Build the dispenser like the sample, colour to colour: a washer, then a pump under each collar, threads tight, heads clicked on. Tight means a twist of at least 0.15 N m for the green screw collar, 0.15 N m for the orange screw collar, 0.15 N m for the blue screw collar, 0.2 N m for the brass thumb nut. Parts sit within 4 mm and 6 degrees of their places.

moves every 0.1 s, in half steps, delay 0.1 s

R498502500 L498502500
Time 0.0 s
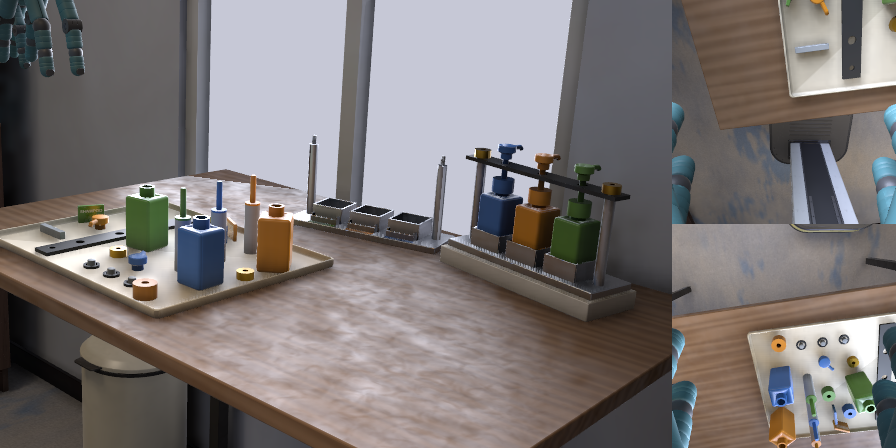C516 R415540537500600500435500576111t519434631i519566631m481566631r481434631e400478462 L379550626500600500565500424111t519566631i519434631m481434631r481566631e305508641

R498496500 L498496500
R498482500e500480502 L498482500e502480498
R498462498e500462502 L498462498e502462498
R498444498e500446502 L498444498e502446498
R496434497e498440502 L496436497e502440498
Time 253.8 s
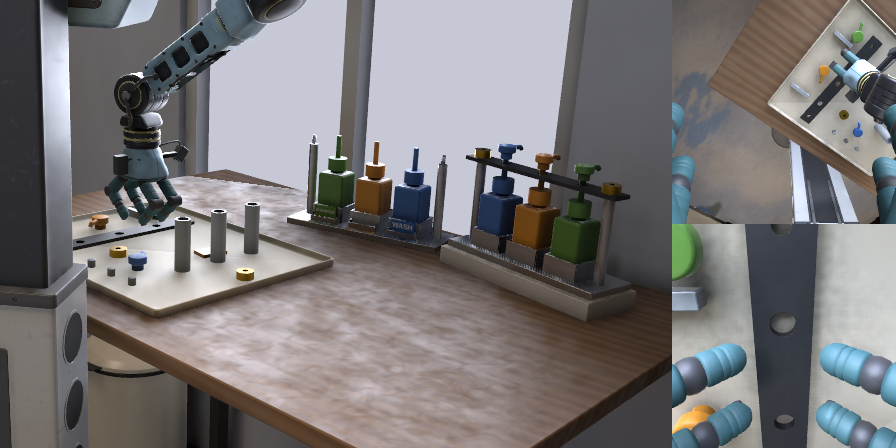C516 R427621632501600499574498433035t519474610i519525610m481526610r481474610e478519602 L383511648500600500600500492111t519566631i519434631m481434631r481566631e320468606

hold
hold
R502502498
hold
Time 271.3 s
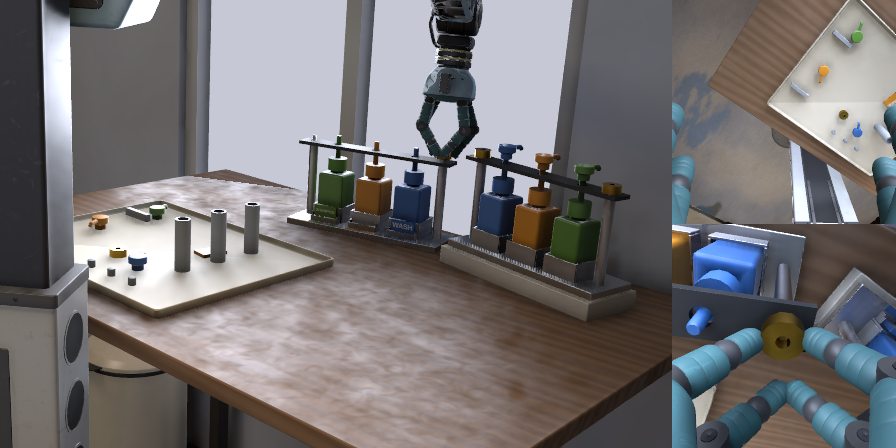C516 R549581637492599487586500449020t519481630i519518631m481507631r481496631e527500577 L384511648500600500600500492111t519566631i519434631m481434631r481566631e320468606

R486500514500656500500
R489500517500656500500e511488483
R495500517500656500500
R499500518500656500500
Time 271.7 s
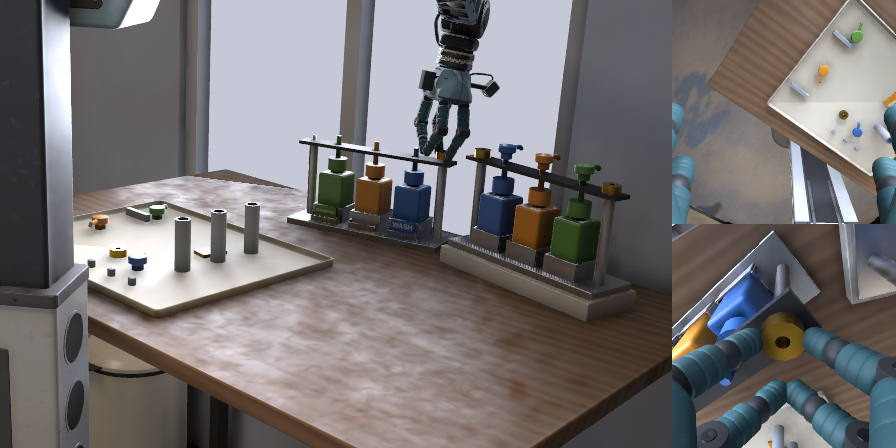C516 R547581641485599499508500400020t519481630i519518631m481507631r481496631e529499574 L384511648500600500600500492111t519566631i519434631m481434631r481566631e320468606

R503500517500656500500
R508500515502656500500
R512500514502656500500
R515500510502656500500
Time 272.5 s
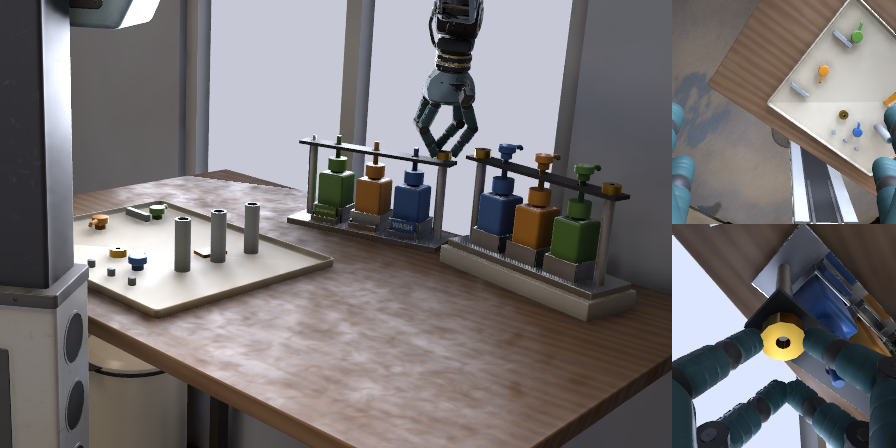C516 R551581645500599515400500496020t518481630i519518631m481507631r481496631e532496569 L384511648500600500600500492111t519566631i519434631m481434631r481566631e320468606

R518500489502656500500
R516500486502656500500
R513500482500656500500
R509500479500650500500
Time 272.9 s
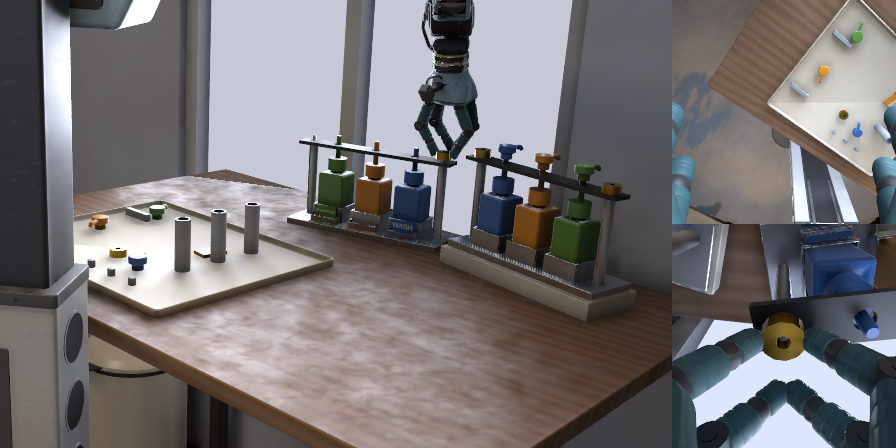C516 R555581644511599511431500572020t518481630i519518631m481507631r481496631e532494571 L384511648500600500600500492111t519566631i519434631m481434631r481566631e320469606

R504500485500610498500
R502500490500564498500
R499500494
hold
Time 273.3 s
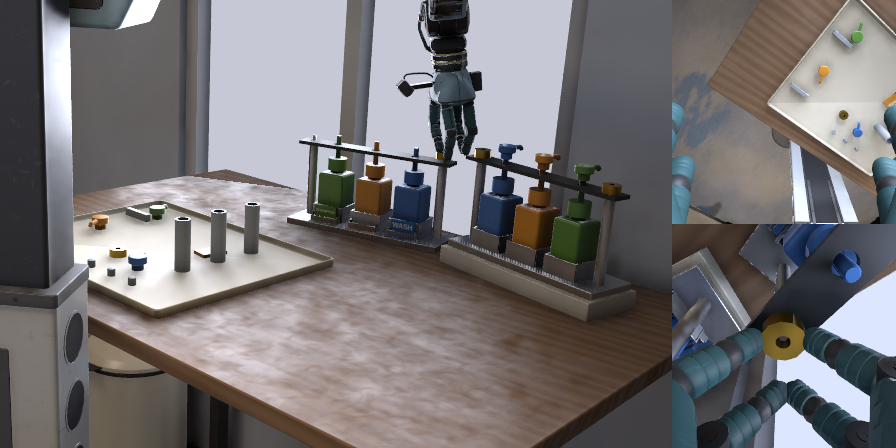C516 R556581642516599503481500598020t519481630i519518631m481507631r481496631e530494573 L384511648500600500600500492111t519566631i519434631m481434631r481566631e320469606

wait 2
Rt500505499i500491497m500492497r500508497
Rt500501500i500501500m500499500r500499500
Rt500498500i500502500m500502500r500498500
Rt500496500i500504500m500504500r500496500
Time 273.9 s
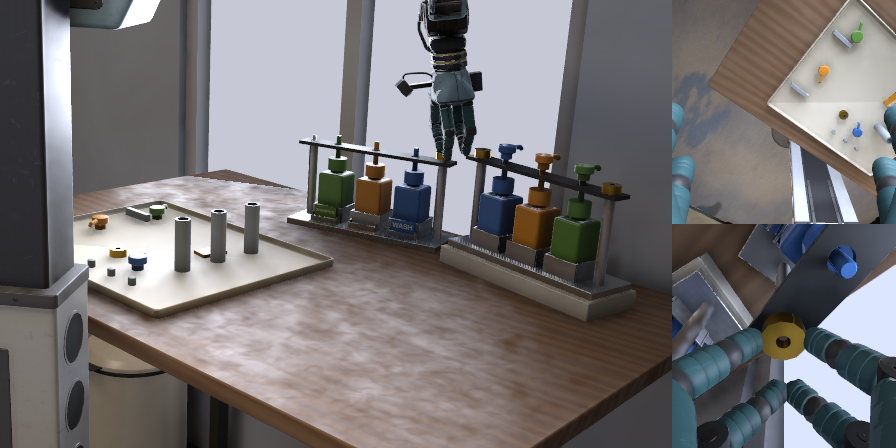C516 R556581642516599503483500599023t519480631i519520631m481508631r481494631e530494573 L384511648500600500600500492111t519566631i519434631m481434631r481566631e320469606

Rt500492500i500506500m500513500r500488500
Rt500494500i500506500m500513500r500484500
Rt500499500i500502500m500511500
Rt500503500i500498500
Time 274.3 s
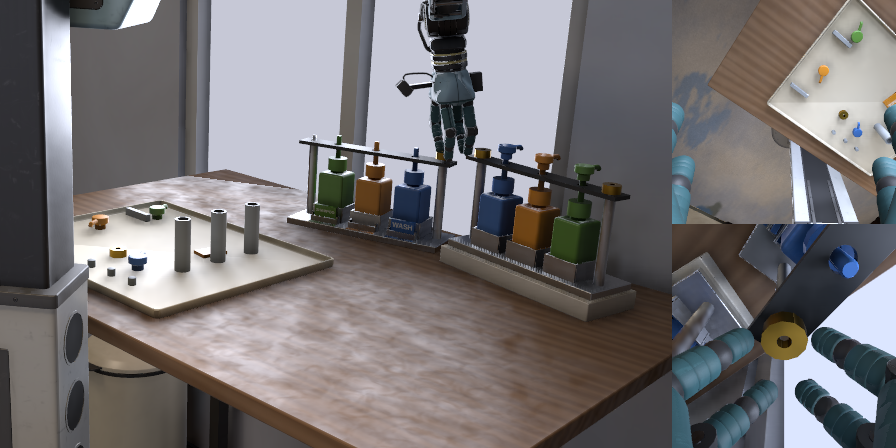C516 R556581642516599503483500599035t519474631i519525631m481519631r481483631e530494573 L384511648500600500600500492111t519566631i519434631m481434631r481566631e320469606

R496492497500492500500
R496482497496476499500i500498500r500498500
R496476497492444501500
R496482497486408500500e500488500
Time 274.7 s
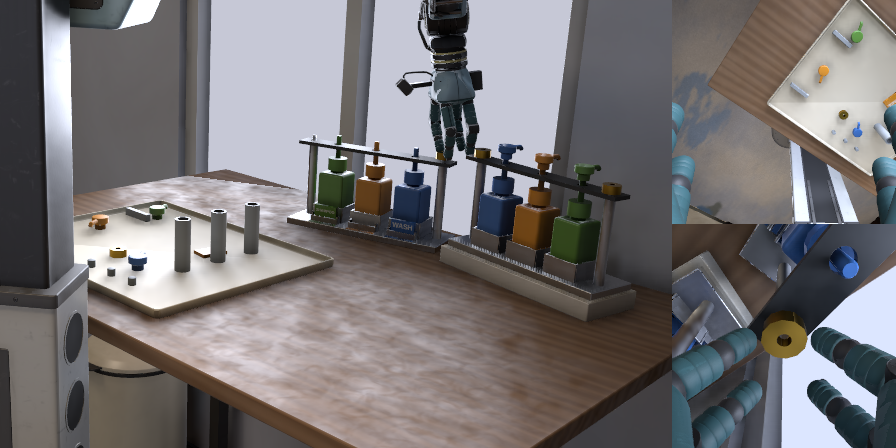C516 R556580642516599503476501597030t519477631i519523631m481523631r481477631e531493572 L384511648500600500600500492111t519566631i519434631m481434631r481566631e320469606

R494490497482376501500
R494498499480360501500
R494500497478352501500
R492502497480350501500
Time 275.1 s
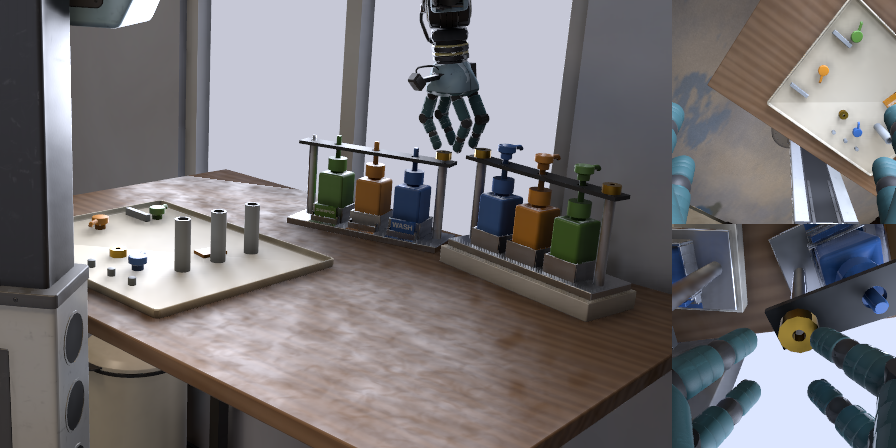C516 R555578642513599502417510555030t519477631i519523631m481523631r481477631e531493572 L384511648500600500600500492111t519566631i519434631m481434631r481566631e320468606

R494500497480348501500
R495502495482348501500
R494500497484348501500
R494500497484348501500
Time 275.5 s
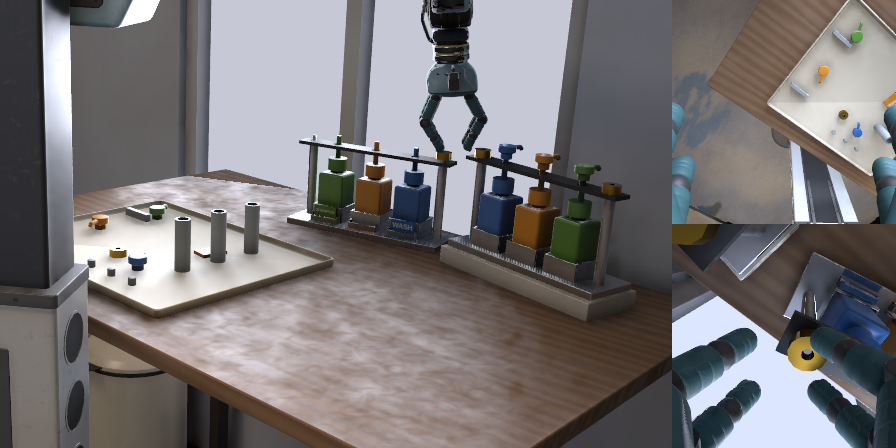C516 R555578642511599502402511485030t519477631i519523631m481523631r481477631e531494572 L384511648500600500600500492111t519566631i519434631m481434631r481566631e320468606

R492500497486348500500e499498504
R492502497486348500500
R492500499486346502500
R494502497486346502500
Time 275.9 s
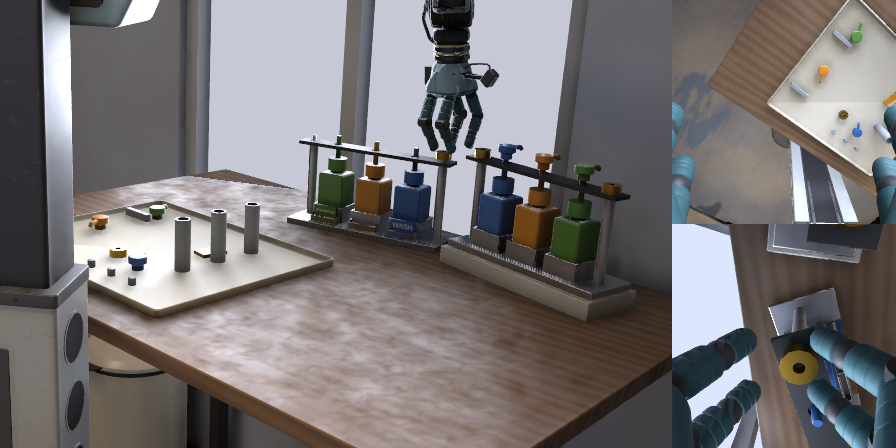C516 R554578641509600502445506417030t519477631i519523631m481523631r481477631e531494572 L384511648500600500600500492111t519566631i519434631m481434631r481566631e320468606

R494500497488346502500
R494500497489348502500
R494500497489348502500
R494500497491348503500
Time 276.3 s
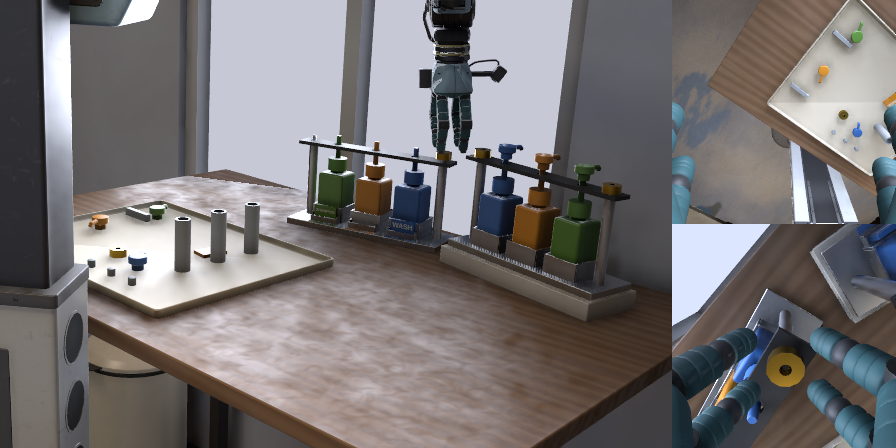C516 R553578641507600501525499403030t519477631i519523631m481523631r481477631e531495572 L384511648500600500600500492111t519566631i519434631m481434631r481566631e320468606

R494500497491348503500
R494502497493348503500e498498502
R494502497493346503500
R494500497493346503500
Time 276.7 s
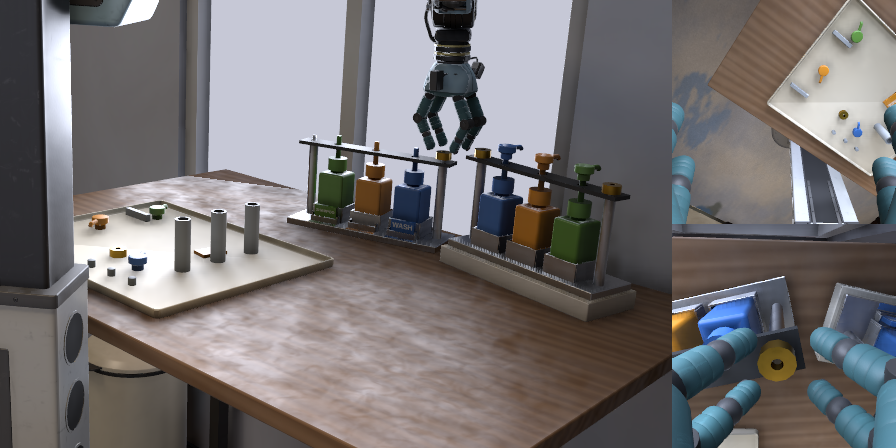C516 R553578641504600501589497454030t519477631i519523631m481523631r481477631e531496572 L384511648500600500600500492111t519566631i519434631m481434631r481566631e320468606

R494500497493346503500
R492500497495348503500
R492502497497350504500
R494502497497352504500
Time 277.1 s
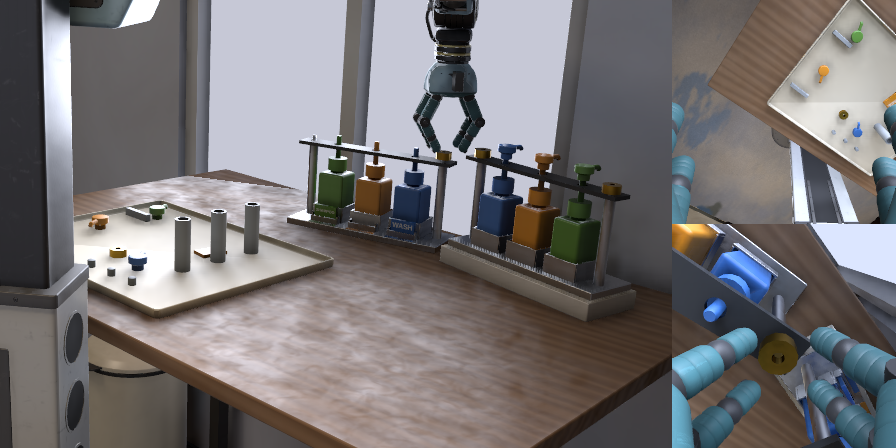C516 R552579641502600500594498535030t519477631i519523631m481523631r481477631e531496572 L384511648500600500600500492111t519566631i519434631m481434631r481566631e320468606

R494508497499372504500
R496520497500406502500
R496524497500444502500
hold
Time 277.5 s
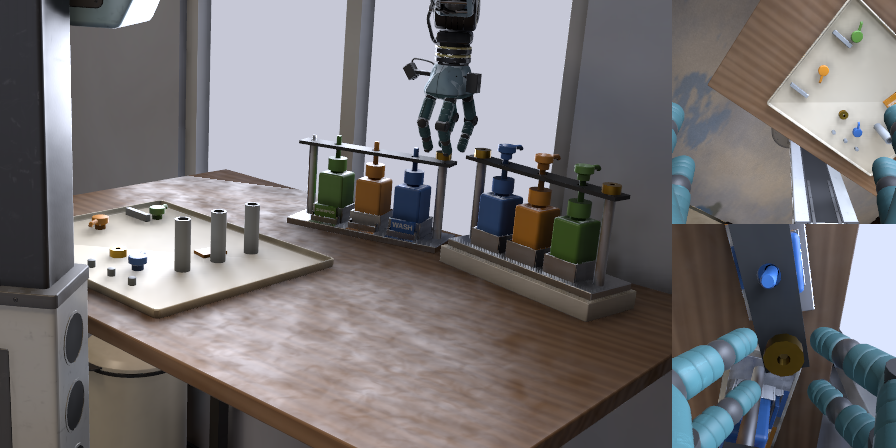C516 R552580641500600500552500585030t519477631i519523631m481523631r481477631e530498572 L384511648500600500600500492111t519566631i519434631m481434631r481566631e320468606

hold
hold
hold
hold
Rt500504500i500495500m500495500r500505500
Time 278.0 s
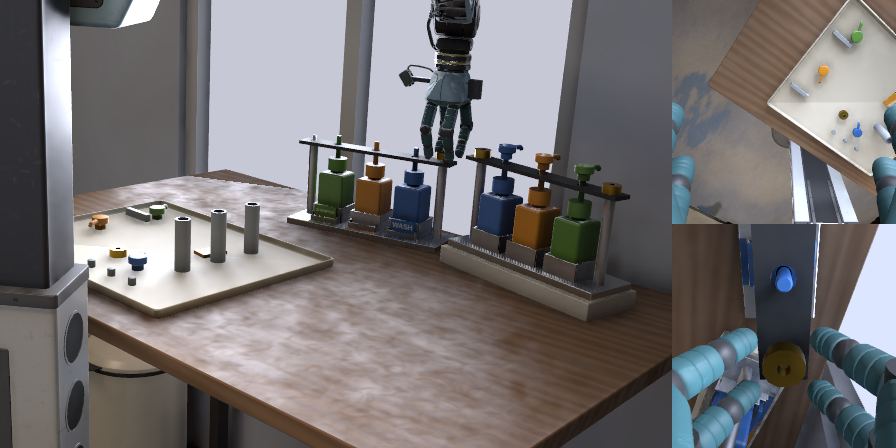C516 R552582641500600500546500589030t519477631i519523631m481523631r481477631e530499573 L384511648500600500600500492111t519566631i519434631m481434631r481566631e320468606

hold
Rt500504500i500495500m500495500r500505500
Rt500504500i500495500m500495500r500505500
Rt500504500i500495500m500495500r500505500
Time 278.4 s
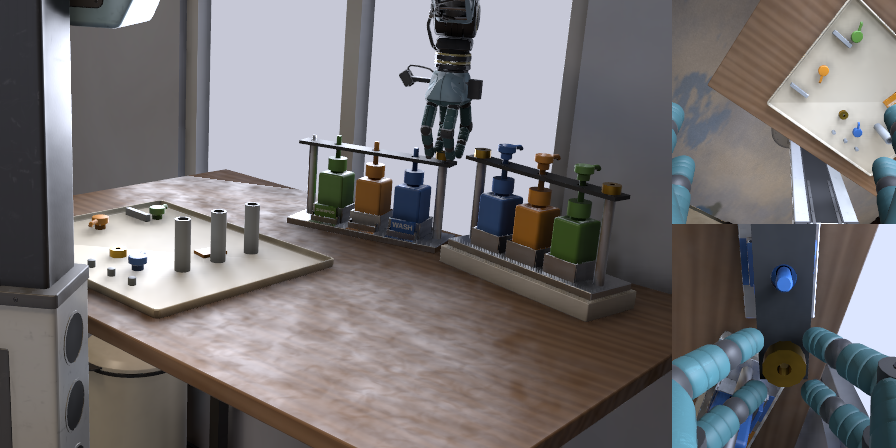C516 R552582641500600500546500589019t519482631i519518631m481518631r481482631e530499573 L384511648500600500600500492111t519566631i519434631m481434631r481566631e320468606

Rt500504500i500495500m500495500r500505500
Rt500504500i500495500m500495500r500505500
Rt500504500i500495500m500495500r500505500
Rt500504500i500495500m500495500r500505500
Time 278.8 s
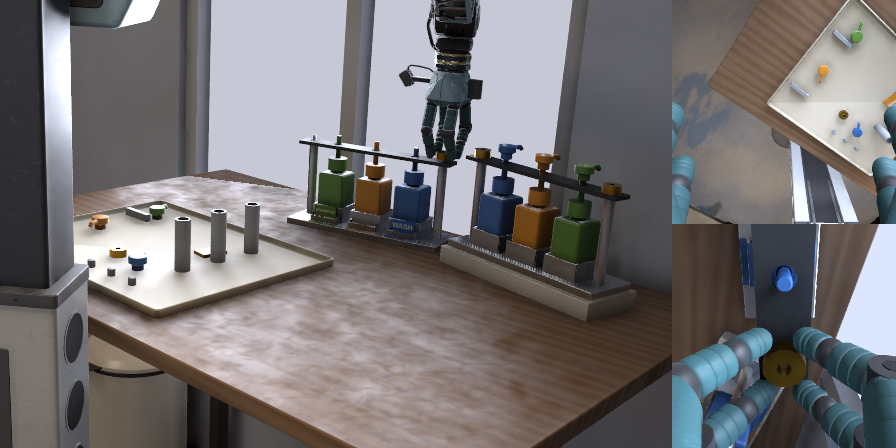C516 R552582641500600500546500589008t519487631i519512631m481512631r481488631e530499573 L384511648500600500600500492111t519566631i519434631m481434631r481566631e320468606

Rt500504500i500495500m500495500r500505500
Rt500504500i500495500m500495500r500505500
Rt500504500i500499500m500495500r500505500
Rt500502499i500495498m500495498r500504498
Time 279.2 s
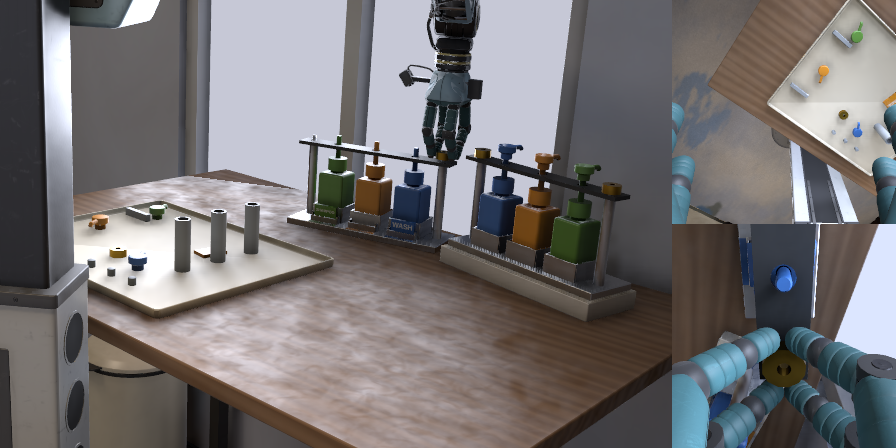C516 R552582641500600500546500589001t519491631i519509632m481507632r481492632e530499573 L384511648500600500600500492111t519566631i519434631m481434631r481566631e320468606

Rt500507496i500487493m500488493r500512493
Rt500511493i500479488m500480488r500520488
Rt500512494i500479488m500480488r500521488
R496498497500524498500
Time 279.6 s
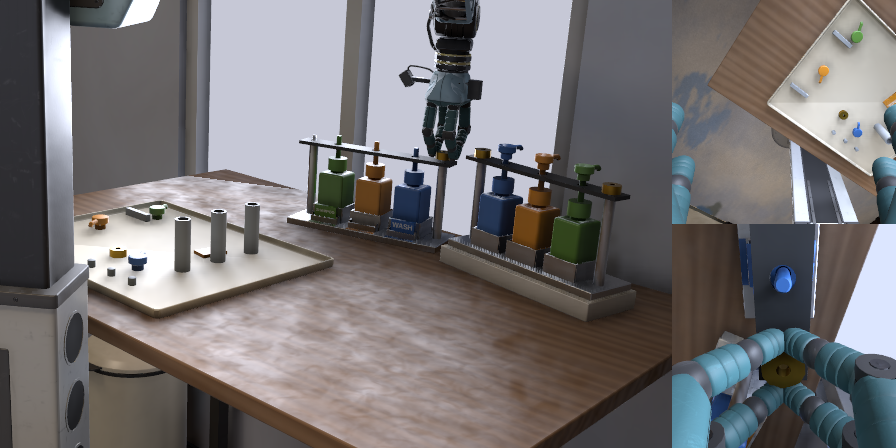C516 R552582641500600500546500589000t519494628i519505630m481505630r481494630e530499573 L384511648500600500600500492111t519566631i519434631m481434631r481566631e320468606

R496498497500570498500e497492506
R496498497500614500500t500499503i500503501m500499501r500498501
R496498497500644500500t500500502
R496498497500654500500t500500503
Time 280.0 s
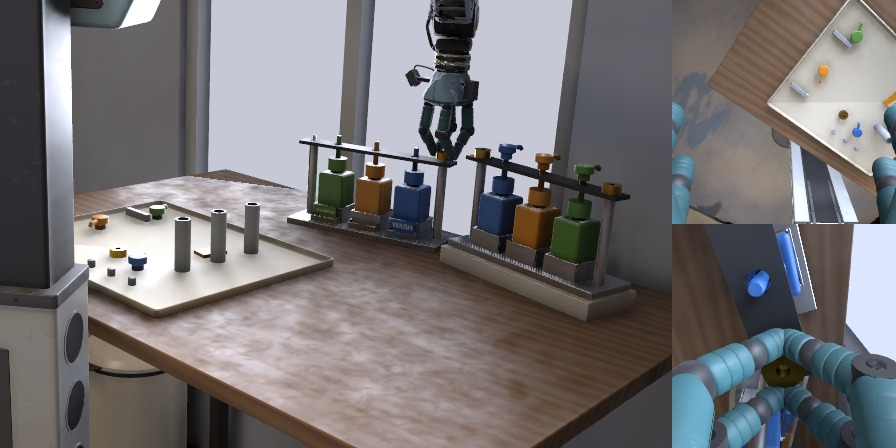C516 R552582641500600500582500557000t519495630i519505630m481504630r481495630e530498573 L384511648500600500600500492111t519566631i519434631m481434631r481566631e320468606

R496500497500658500500t500502499i500494498m500494497r500507497
R496502497500658500500t499509495i500483493m500484491r500517492
R498502498500658498500t499513492i500476488m500477486r500524487
R496502497500658498500e497492506
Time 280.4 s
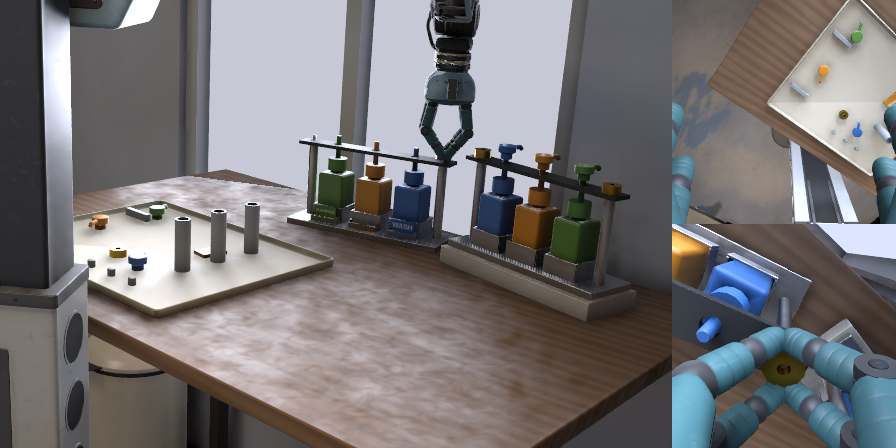C516 R552582641500600500597500475000t519494631i519505630m481505631r481495631e530498573 L384511648500600500600500492111t519566631i519434631m481434631r481566631e320468606

R496500497500658498500
R496500497502658500500
R496500497502660500500
R496500497500660500500
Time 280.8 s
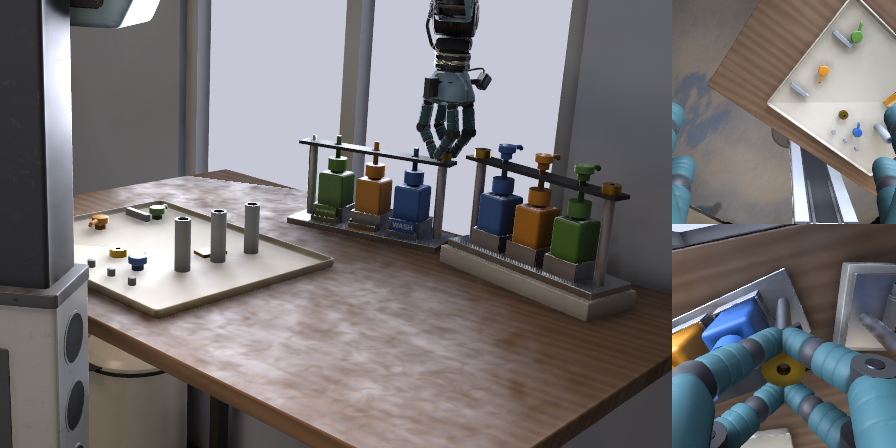C516 R552582641500600500544500410000t519494631i519505631m481505631r481495631e530497573 L384511648500600500600500492111t519566631i519434631m481434631r481566631e320468606

R496500497500658500500
R496502497500658500500
R498502498500658498500e496494512
R498500498500658500500
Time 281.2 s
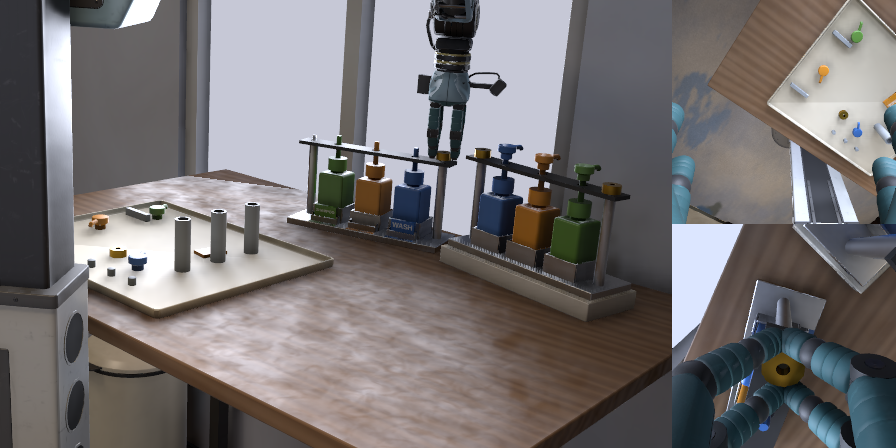C516 R551582641500600500460500408000t519494631i519504631m481505631r481495631e530496573 L384511648500600500600500492111t519566631i519434631m481434631r481566631e320468606

R498500498500658500500
R498500498500660500500
R498502498500660500500
R498502498500660500500
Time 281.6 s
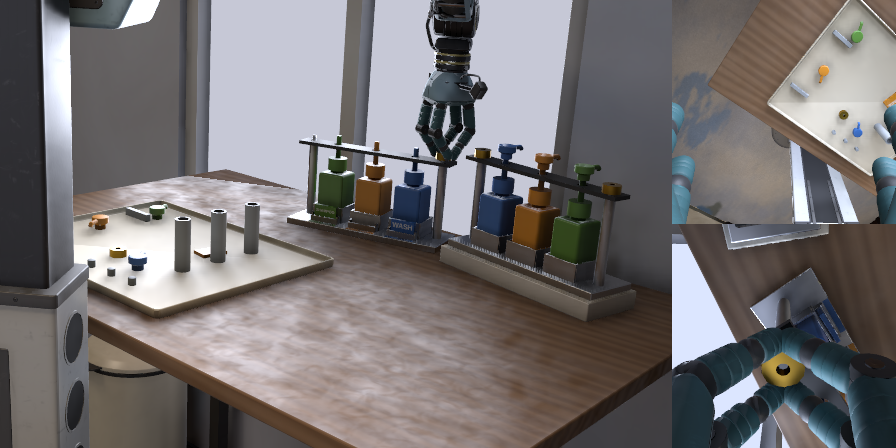C516 R551582641500600500404500471000t519494631i519504631m481505631r481495631e530496574 L384511648500600500600500492111t519566631i519434631m481434631r481566631e320468606

R498502498500658500500e494492511
R498500498500658500500e497500508
R498500498500658500500
R498502498500658500500
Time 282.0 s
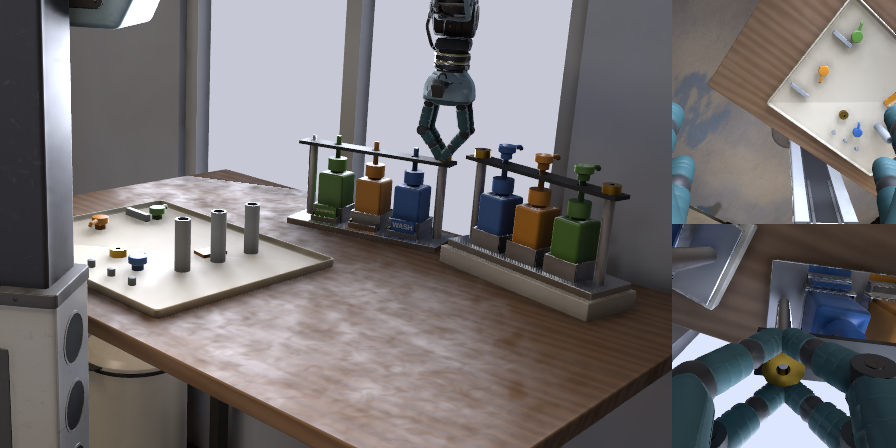C516 R551582641500600500416500554000t519494631i519504631m481505631r481495631e529495575 L384511648500600500600500492111t519566631i519434631m481434631r481566631e320468606

R498502498500658500500
R496500497500632500500
R496500497500588500500
hold
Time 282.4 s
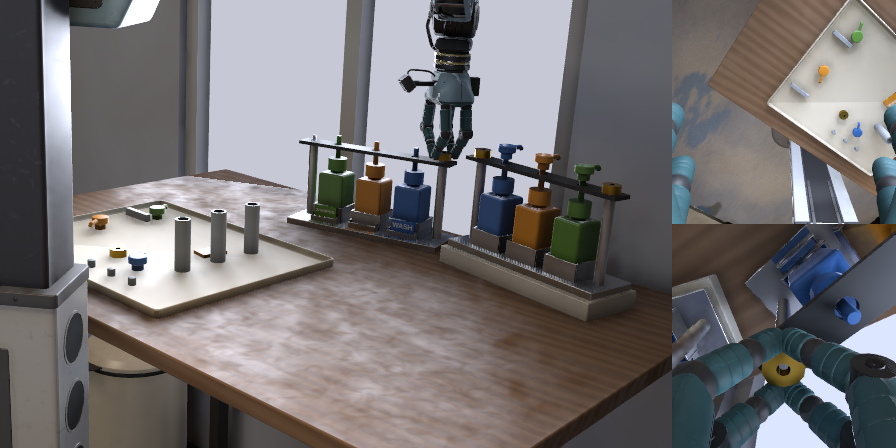C516 R552582641500600500475500597000t519494631i519504631m481505631r481495631e529495575 L384511648500600500600500492111t519566631i519434631m481434631r481566631e320468606

hold
Rt500510495i500485492m500483491r500516492
hold
Rt500508496i500489494m500487493r500513494
Rt500502499i500497498m500496498r500504498
Rt500493500i500508500m500507500r500493500
Rt500489500i500512500m500512500r500488500
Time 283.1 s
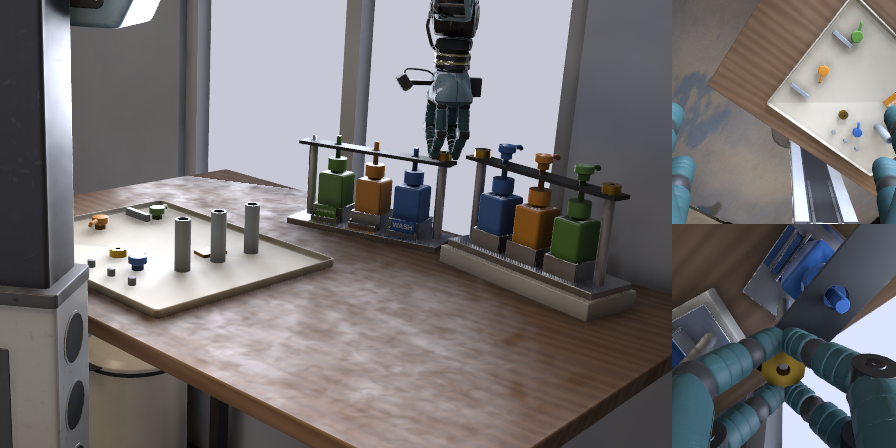C516 R552582641500600500481500598000t519493631i519505631m481507631r481494631e529495575 L384511648500600500600500492111t519566631i519434631m481434631r481566631e320468606

hold
R498500498i500508501r500491500
Rr500496500
Rr500499500
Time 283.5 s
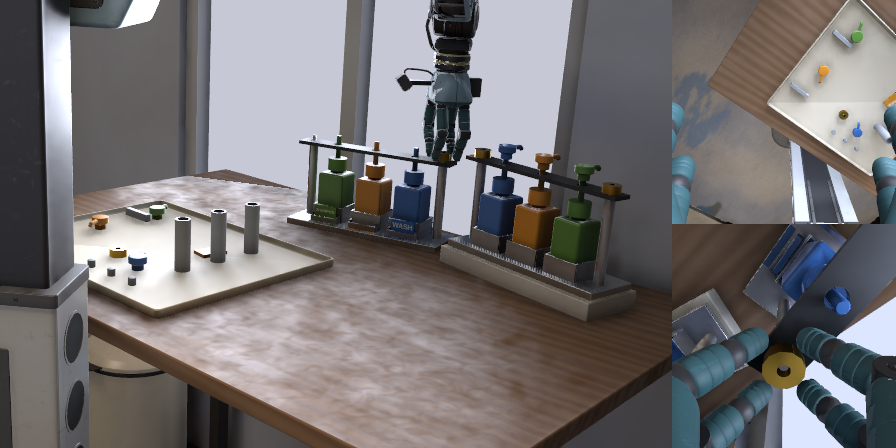C516 R551582641500600500481500598017t519483631i519517631m481517631r481483631e529495575 L384511648500600500600500492111t519566631i519434631m481434631r481566631e320468606

R498500498500492500500
R496498497500452500500
R496498497500406500500
R496496497500368500500
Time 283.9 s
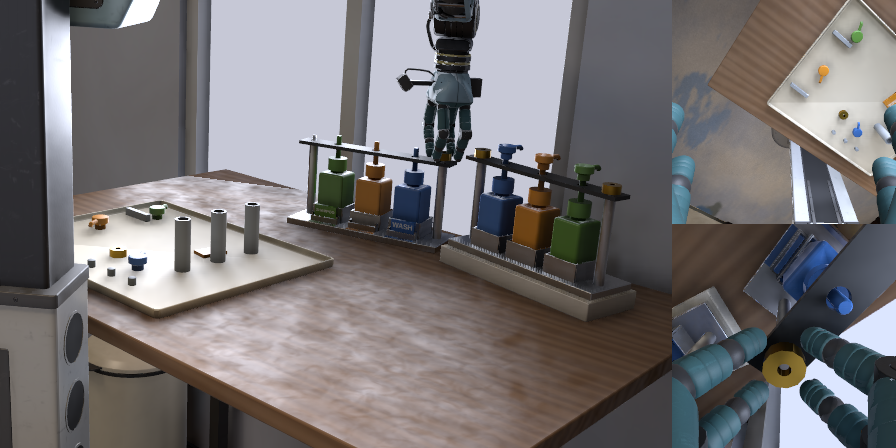C516 R551582641500600500470500595019t519482631i519518631m481518631r481482631e529495575 L384511648500600500600500492111t519566631i519434631m481434631r481566631e320468606

R498496498500350500500
R498496498500344500500
R498496498500342500500
R498498498500342500500e498498500
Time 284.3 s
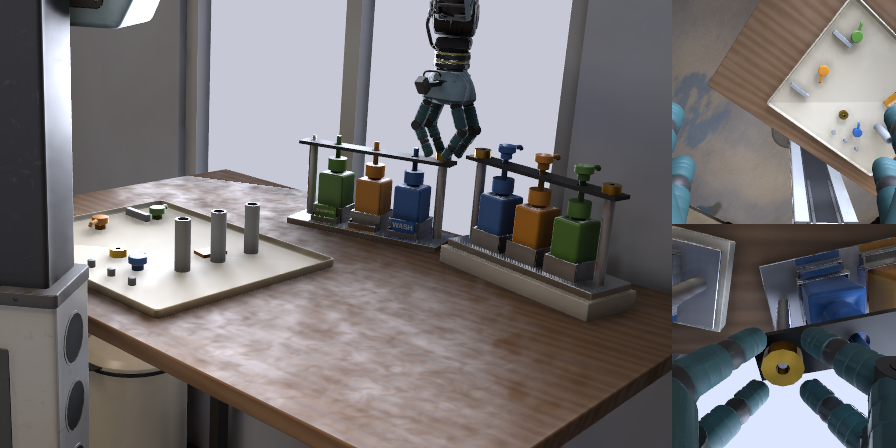C516 R551581641500600500406500535019t519482631i519518631m481518631r481482631e530496574 L384511648500600500600500492111t519566631i519434631m481434631r481566631e320468606

R496498497500342500500
R496498497500342500500
R496498497500342500500
R498500498500342500500
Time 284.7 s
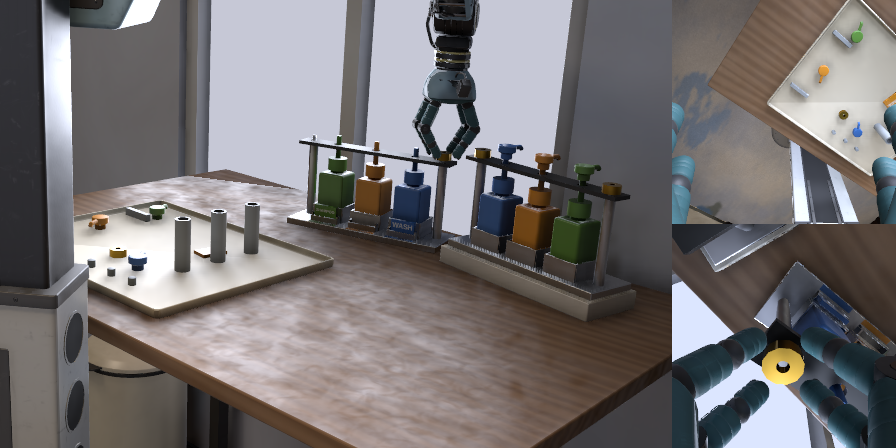C516 R551581641500600500408500461019t519482631i519518631m481518631r481482631e530496574 L384511648500600500600500492111t519566631i519434631m481434631r481566631e320468606

R498500498502342500500
R498502498500342500500
R498500498500342500500
R498500498500342500500e497500506
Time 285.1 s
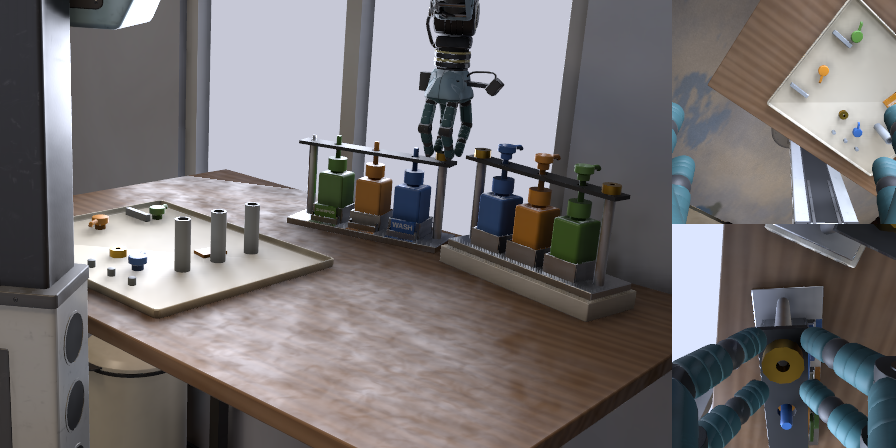C516 R551581641500600500469500405019t519482631i519518631m481518631r481482631e530497573 L384511648500600500600500492111t519566631i519434631m481434631r481566631e320468606

R498500498500342500500
R498500498500342500500
R496500497500340500500
R496500497500340500500
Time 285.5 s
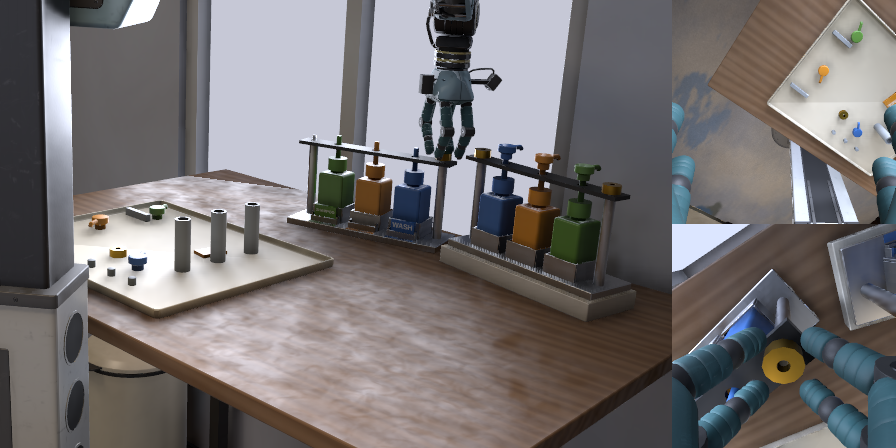C516 R552581641500600500552500415019t519482631i519518631m481518631r481482631e530497573 L384511648500600500600500492111t519566631i519434631m481434631r481566631e320468606

R496500497500342500500
R498500498502342500500
R498500498500342500500
R498502498500342500500e497498504
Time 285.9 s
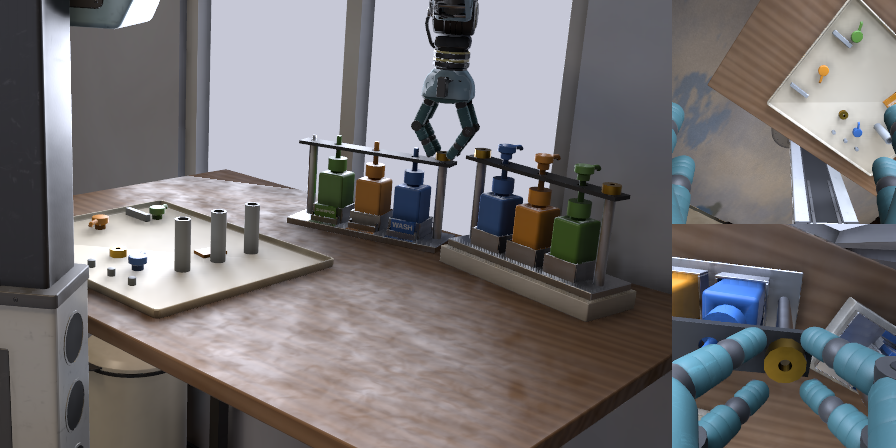C516 R551581641500600500599500485019t519482631i519518631m481518631r481482631e530498572 L384511648500600500600500492111t519566631i519434631m481434631r481566631e320468606

R498504498500342500500
R498504498500342500500
R498506498500350500500
R498504498500390500500
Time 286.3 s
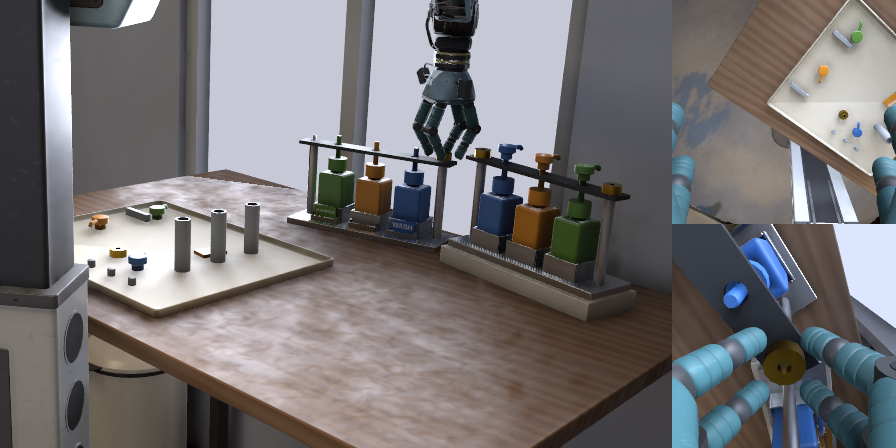C516 R551582641500600500576500565019t519482631i519518631m481518631r481482631e530498572 L384511648500600500600500492111t519566631i519434631m481434631r481566631e320468606

R498502498500436500500
hold
hold
hold
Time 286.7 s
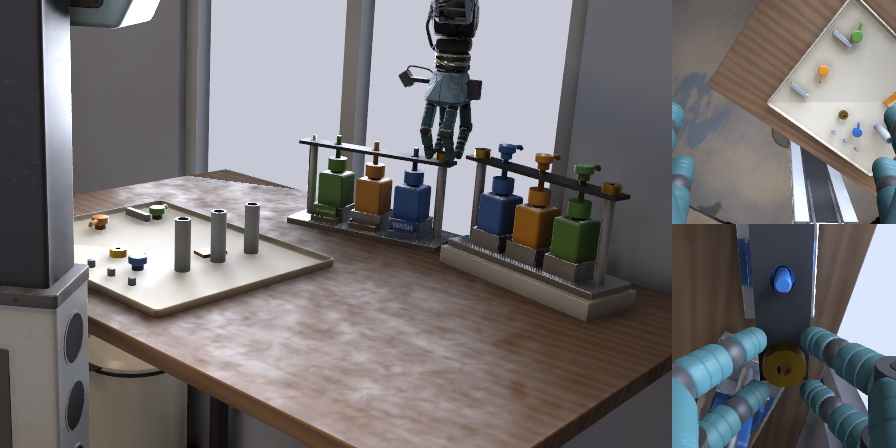C516 R552582641500600500546500589019t519482631i519518631m481518631r481482631e530499572 L384511648500600500600500492111t519566631i519434631m481434631r481566631e320468606

hold
Rt500504500i500494499m500494499r500505500
hold
Rt500504500i500495500m500495500r500505500
Rt500504500i500495500m500495500r500505500
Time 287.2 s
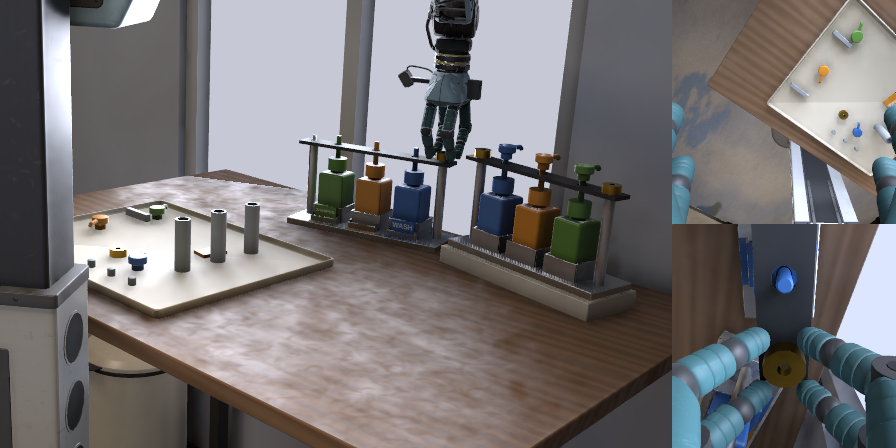C516 R552582641500600500546500589011t519486631i519513631m481514631r481486631e530499572 L384511648500600500600500492111t519566631i519434631m481434631r481566631e320468606

Rt500504500i500496500m500496500r500505500
Rt500504500i500495500m500495500r500505500
Rt500504500i500495500m500495500r500505500
Rt500504500i500495500m500495500r500505500
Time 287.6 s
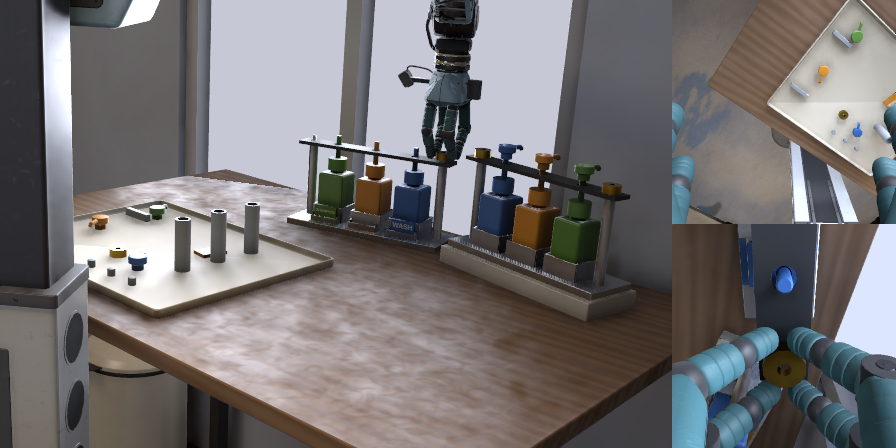C516 R552582641500600500546500589002t519490631i519509631m481509631r481492631e530499572 L384511648500600500600500492111t519566631i519434631m481434631r481566631e320468606

Rt500504500m500496500
Rt500501500m500497499r500503499
R496500497500526500500t500507497i500488495m500488495r500512495
R496500497500572500500t500512494i500480490m500480490r500520490
